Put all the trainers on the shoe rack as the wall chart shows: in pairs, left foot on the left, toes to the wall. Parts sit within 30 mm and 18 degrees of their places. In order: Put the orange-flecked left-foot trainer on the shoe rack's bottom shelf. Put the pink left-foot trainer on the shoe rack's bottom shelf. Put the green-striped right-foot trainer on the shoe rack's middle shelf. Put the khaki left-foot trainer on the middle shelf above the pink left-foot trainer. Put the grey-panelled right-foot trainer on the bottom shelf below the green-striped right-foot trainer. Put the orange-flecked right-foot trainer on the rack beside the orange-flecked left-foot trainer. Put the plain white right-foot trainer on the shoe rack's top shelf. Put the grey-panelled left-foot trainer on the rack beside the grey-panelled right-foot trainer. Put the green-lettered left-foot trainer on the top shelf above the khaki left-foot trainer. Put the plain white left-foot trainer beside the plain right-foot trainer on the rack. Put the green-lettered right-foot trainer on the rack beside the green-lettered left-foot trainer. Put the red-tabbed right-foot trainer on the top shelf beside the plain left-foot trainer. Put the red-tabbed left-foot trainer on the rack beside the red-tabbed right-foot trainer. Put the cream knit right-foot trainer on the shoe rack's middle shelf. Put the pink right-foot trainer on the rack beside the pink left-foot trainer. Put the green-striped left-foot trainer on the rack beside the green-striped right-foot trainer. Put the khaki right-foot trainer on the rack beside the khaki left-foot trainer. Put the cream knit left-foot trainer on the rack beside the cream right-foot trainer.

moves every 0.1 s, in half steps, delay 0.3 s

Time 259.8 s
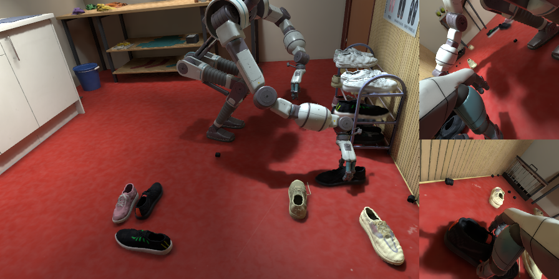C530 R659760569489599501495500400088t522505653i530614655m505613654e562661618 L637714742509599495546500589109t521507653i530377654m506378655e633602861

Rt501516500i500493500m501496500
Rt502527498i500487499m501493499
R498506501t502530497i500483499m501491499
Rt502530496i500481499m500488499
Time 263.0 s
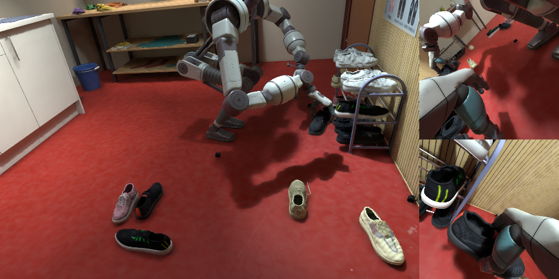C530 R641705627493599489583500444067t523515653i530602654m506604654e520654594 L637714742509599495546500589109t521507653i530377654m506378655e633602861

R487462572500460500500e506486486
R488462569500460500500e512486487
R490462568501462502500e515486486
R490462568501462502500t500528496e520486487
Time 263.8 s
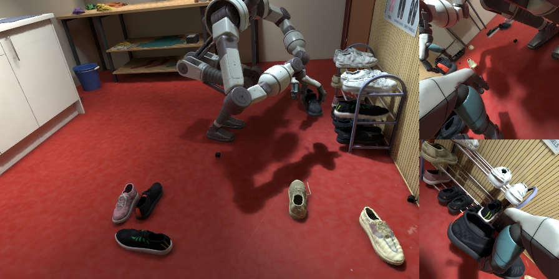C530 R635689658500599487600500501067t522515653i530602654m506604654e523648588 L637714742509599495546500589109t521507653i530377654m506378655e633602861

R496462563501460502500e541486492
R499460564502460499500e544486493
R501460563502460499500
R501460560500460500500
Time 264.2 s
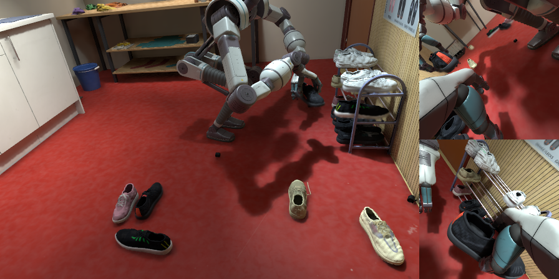C530 R634682670503599487596500527067t522516653i530602654m506604654e528646587 L637714742509599495546500589109t521507653i530377654m506378655e633602861

R501462560501460502500
R503462559501460502500
R505462558500460500500
R507460557502460499500
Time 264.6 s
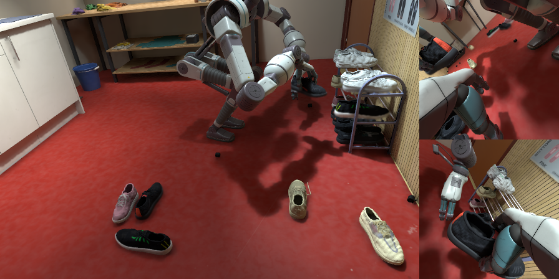C530 R634674683507599488585500553067t522516653i530602654m506604654e538643586 L637714742509599495546500589109t521507653i530377654m506378655e633602861

R506460555502460499500
R507460557500460500500
R507462557500462500500e574474514
R509460556501462502500
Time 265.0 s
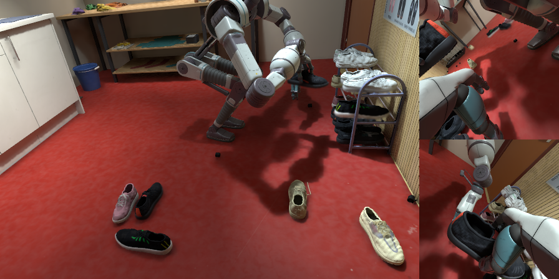C530 R635667695511599491566500575067t522516653i530602654m506604654e551640587 L637714742509599495546500589109t521507653i530377654m506378655e633602861

R508462554501460502500
R507462553500462500500
R506470542502470499500
R505476531502478499500
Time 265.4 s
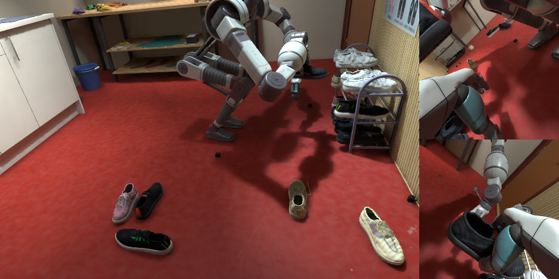C530 R636659707512599494542501591067t522516653i529602654m505604654e566635590 L637714742509599495546500589109t521507653i530377654m506378655e633602861

R505486518500488500500
hold
R499498503501498502500
hold
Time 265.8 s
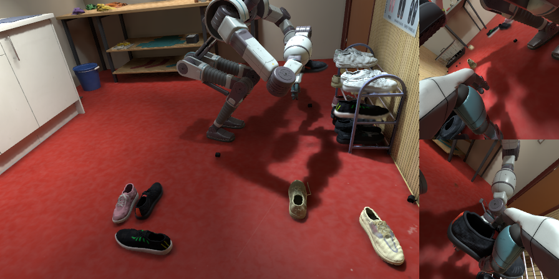C530 R637653715514599497522500597067t522516653i529602654m505604654e577631595 L637714742509599495546500589109t521507653i530377654m506378655e633602861

R500498500
hold
R504498498
R516496496
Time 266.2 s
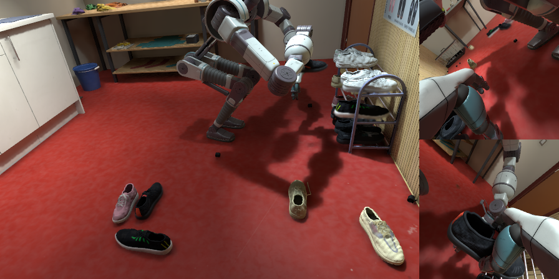C530 R637653716513599497521500598067t522516653i529602654m505604654e579631595 L637714742509599495546500589109t521507653i530377654m506378655e633602861

R533496494
R560498490
R583500482500498500500
R596500478
R599500479e537476515
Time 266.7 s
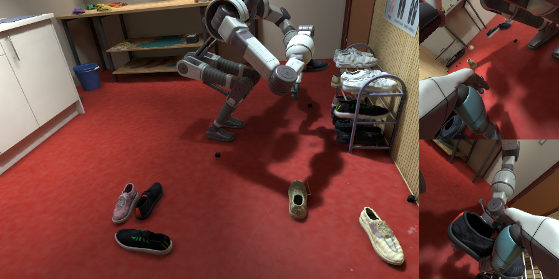C530 R641653715513599497521500598067t522516653i529602654m505604654e580630596 L637714742509599495546500589109t521507653i530377654m506378655e633602861

R601500478e539476518
R601502478e540480522
R601502478
R601500478
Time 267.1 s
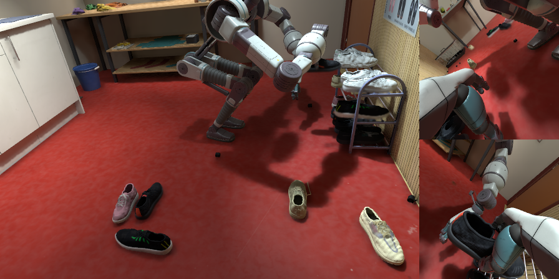C530 R662654710513599497520500598067t522516653i529602654m505604654e589625600 L637714742509599495546500589109t521507653i530377654m506378655e633602861

R601500478t500527496i500484499
R599502479
R597502479
R593498480e543472536
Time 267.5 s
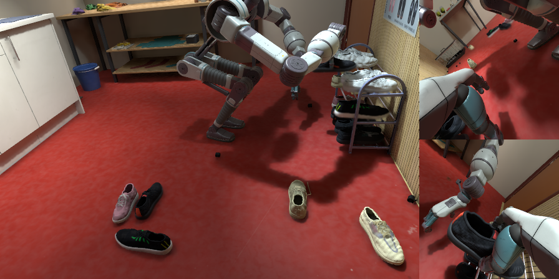C530 R681654706512599497520500598067t522516653i529602654m505604654e595623604 L637714742509599495546500589109t521507653i530377654m506378655e633602861

R583498482e541472535
R575500484500500500500e539476536
R565504487
R557508489498502501500
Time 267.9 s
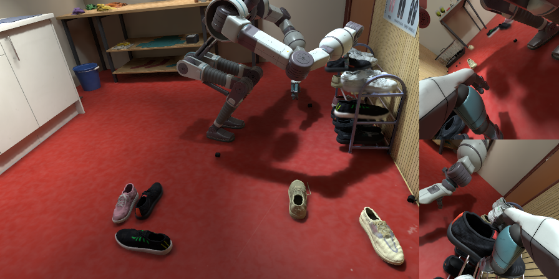C530 R702655701512599497520500598067t521516653i530602655m506604654e605619612 L637714742509599495546500589109t521507653i530377654m506378655e633602861

R545518491498502501500
R535530493t501521497i500488499m500493499
R524540494500500500500t500507500i500496500m500497500
R516538496500500500500t500499500i500501500m500501500
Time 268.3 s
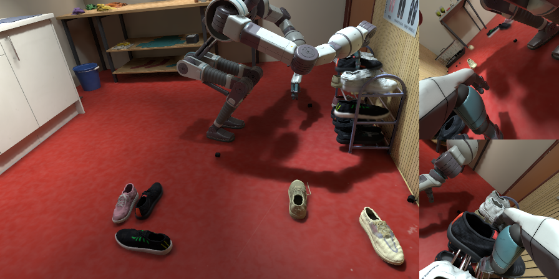C530 R716656698511599497520501598067t521516653i530602655m506604654e612614620 L637714742509599495546500589109t521507653i530377654m506378655e633602861

R510526497500500500500
R506514499
R504506500t500501500i500501500m500501500
Rt500499500i500502500m500503500
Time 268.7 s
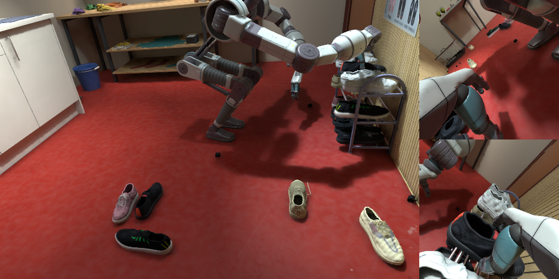C530 R722664697510599497520501598070t521514653i530603655m505605655e615616626 L637714742509599495546500589109t521507653i530377654m506378655e633602861

Rt500494500i500506500m500507500
Rt500493500i500507500m500508500
Rt500494500m500505500
Rt500498500i500501500m501500500
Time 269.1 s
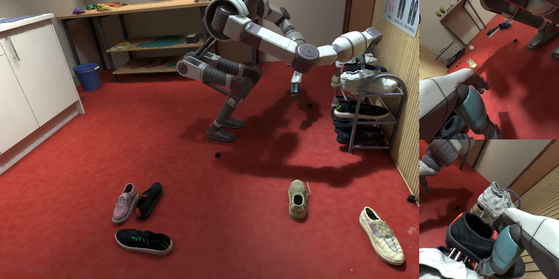C530 R723665697510599497520500598075t521511653i530606655m505608654e615616627 L637714742509599495546500589109t521507653i530377654m506378655e633602861

Ri500498500m500497500
Rm500496500
R500498500t500498500i500501500m500499500 L498502492500498500500
R501492502 L493504477500492500500
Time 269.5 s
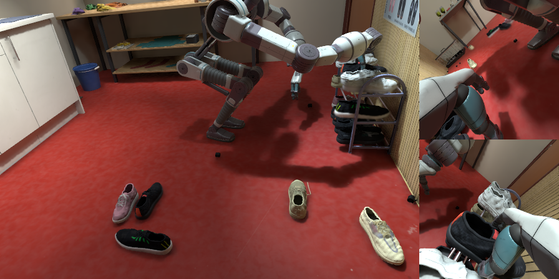C530 R723666697510599497520501598088t521505653i530612655m506614654e615616627 L637714742509599495546500589109t521507653i530377654m506378655e633602861

R501476502t500499500 L487510453500484500500
R499456503e506476490 L480518425500474500500
R500438500e509468487 L473522404500468500500
R500430500e510468488 L470524394499464498500
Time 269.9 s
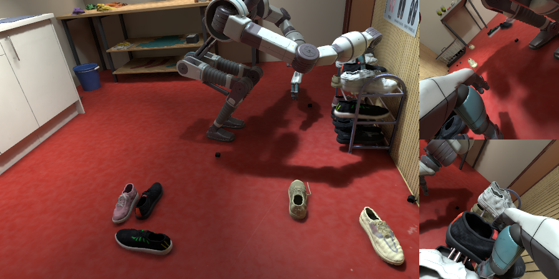C530 R723665697510599497520501598087t521504653i530612655m506612654e615616627 L636715740509599495543500590109t521507653i530377654m506378655e633604860

R488434504t500498500i500502500m500502500e503476483 L470526392499462498500
R468444507e493486472 L470526392499460498500
R439462513m500502500e476504458 L470524394499460498500
R414480517e460518448 L471526396499460498500
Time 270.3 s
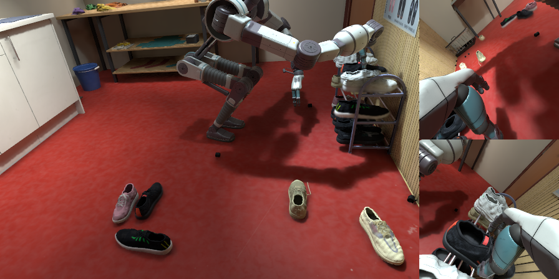C530 R723654697510599497520501598087t521504653i530612655m506612654e616610625 L631719721509600498523500597109t521507653i530377654m506378655e631622852

R396492521e452528446 L471530400501460497500
R388496523e451528449 L471532407501462497500
R387498524e451526453 L475540425500468496500
R387498524e454524458 L483546448498478496500
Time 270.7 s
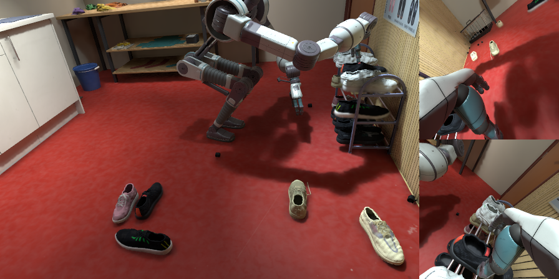C530 R709645700511599497521501598091t521502653i530614655m506614654e609612614 L624725696509600501491500600109t521507653i530377654m506378655e614655832

R394500516501502502500t500496500i500504500m500504500e452524459 L490544471499488498500
R403508503500506500500t500492500i500507500m500507500e446524456 L495532489
R417518475499516498500i500507500m500507500e433524449 L498516496
R434530446500526496500e417526439
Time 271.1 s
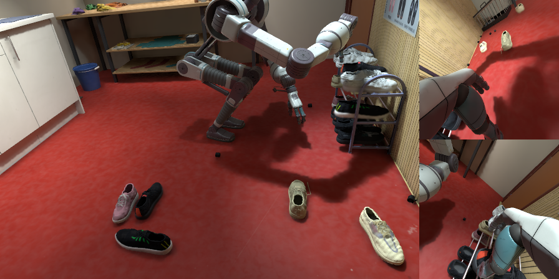C530 R688644705511599497521501598091t521502653i530614655m506614654e601616606 L620732683509600503473500596109t521507653i530377654m506378655e603667820

R448540421499532494500m500502500
R455546408498534492500
R458546405495536491500
R458546405494536492500
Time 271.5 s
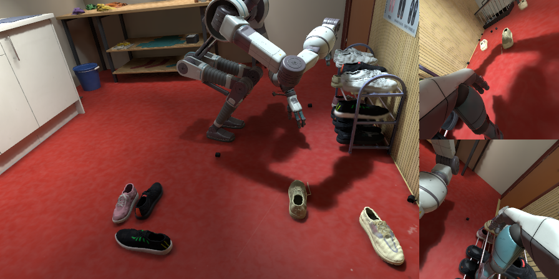C530 R670647700513599495532501595106t521494653i530622655m506621654e588621595 L620737682509600503471500596109t521507653i530377654m506378655e600669818

R457544403494534492500
R457542403494534492500e395504457
R455542404493534495500
R455540404493534495500
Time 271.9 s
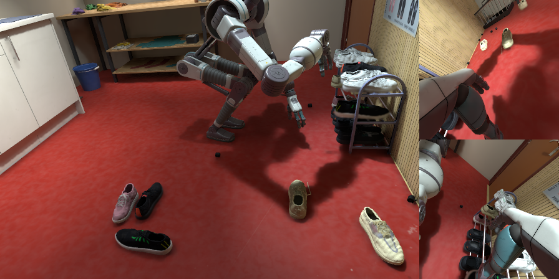C530 R661657680517598489555500584107t521494653i530622655m506622654e565626583 L620737682510600503471500596109t521507653i530377654m506378655e600669819

R454540405492532493500
R454540405492532493500
R452540406491532496500e407488480
R452538406491532496500e412482482
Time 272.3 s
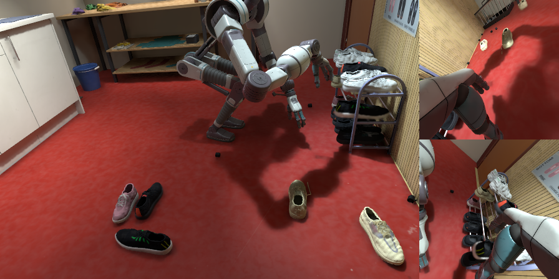C530 R652665660518596480574500567107t521494653i530622655m506622654e542627575 L620737682510600503471500596109t521507653i530377654m506378655e600669819

R450538407491532496500e412482486
R448538407491530496500e415482492
R446538408490530498500e422478493
R446536408490530498500e429476493
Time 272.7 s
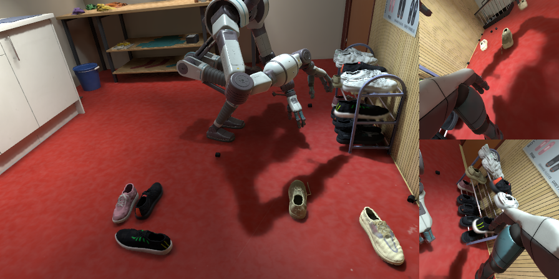C530 R642673639516594471588500548107t521494653i530622655m506622654e522625571 L620737682510600503471500596109t521507653i530377654m506378655e600669819

R446536408490530498500e432474494
R445536409490530498500e437474496
R443534410490530498500e443472498
R441536411491530500500e447472498
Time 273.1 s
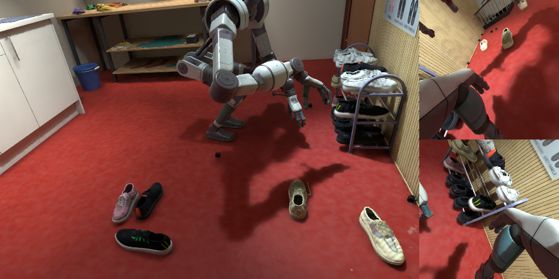C530 R630681619510592462596500528107t521494653i530622655m506622654e505620569 L620737682510600503471500596109t521507653i530377654m506378655e600669819

R439536412491530500500e454472499
R439534412491530500500e459472499
R438534413491530500500e462474499
R436534414489530501500e466476499
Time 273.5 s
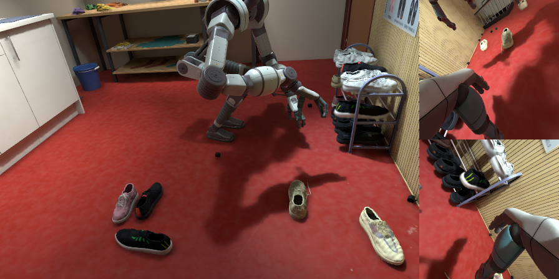C530 R618688600502590456600500506107t521494653i530622655m506622654e492614568 L620737682510599503471500596109t521507653i530377654m506378655e600669819

R434534415490530503500e470476499
R433534417490530503500e475478499
R433534417490530503500
R431534418493530504500
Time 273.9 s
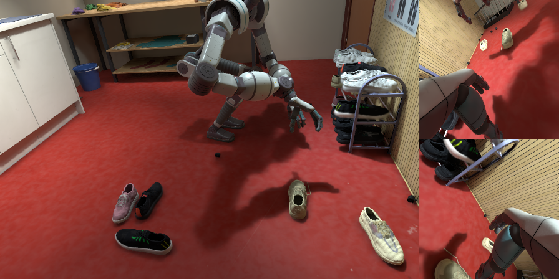C530 R604695581492587451599500484107t521494653i530622655m506622654e483608568 L620737682510599503471500596109t521507653i530377654m506378655e600669819

R430532419493530504500
R430534419491528505500
R428536420491528505500
R426534421491530505500e493490499
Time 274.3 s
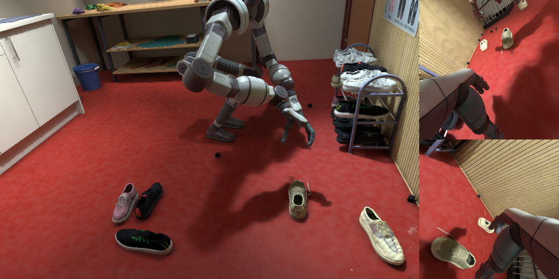C530 R587703561478583449592500460107t521494653i530622655m506622654e477602568 L620737682510599503471500596109t521507653i530377654m506378655e600669819

R425532424492530506500
R425532424494530505500
R424534426494530505500
R422534427494532505500
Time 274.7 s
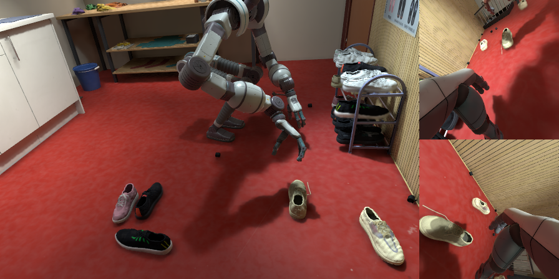C530 R573709546466580450583500444107t521494653i530622655m506622654e476601568 L620737682510599503471500596109t521507653i530377654m506378655e600669819

R421536428495532507500
R419536429493530508500
R417536430493530508500e508516503
R418536432496532509500
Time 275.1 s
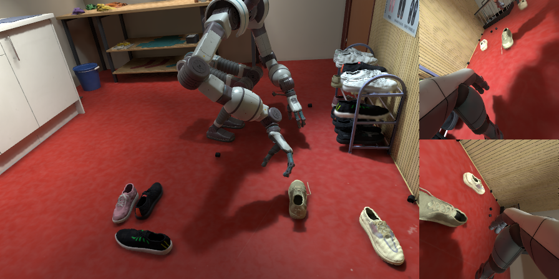C530 R554717529451576457566500425107t521494653i530622655m506622654e474601569 L620737682510599503471500596109t521507653i530377654m506378655e600669819

R420534431496532509500
R420538435496530509500
R432546445496526506500
R449552461498520505500
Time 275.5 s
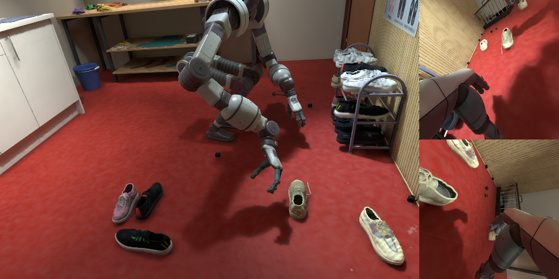C530 R538723516439571466549500413107t521494653i530622655m506622654e475604569 L620737682510599503471500596109t521507653i530377654m506378655e600669818

R471550479499510503500
R489536492498504501500
R499518498
R503508501
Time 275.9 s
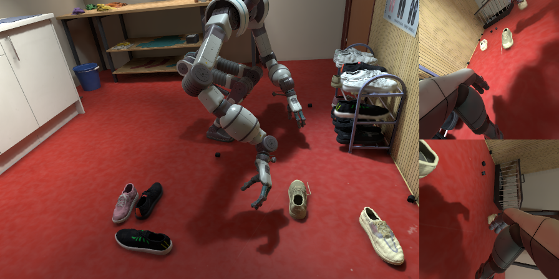C530 R523732504430567477531500405107t521494653i530622655m506622654e478612572 L620737682510599503471500596109t521507653i530377654m506378655e600669818

hold
hold
hold
B497501501
